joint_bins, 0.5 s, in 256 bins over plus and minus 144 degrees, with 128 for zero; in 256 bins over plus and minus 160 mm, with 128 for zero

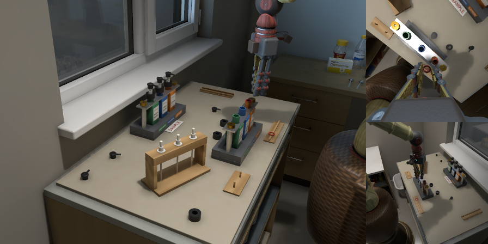R joints -22 -11 25 113 -1 53 -44, 409 152 214, 0 -1 -100, 92 -40 1, 22. Torso joints 167. Base. Camera -242 1075 655, 66 -59 -47, -66 -75 3

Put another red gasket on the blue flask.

123 131 127 125 128 129 148 40 128 128 128 128
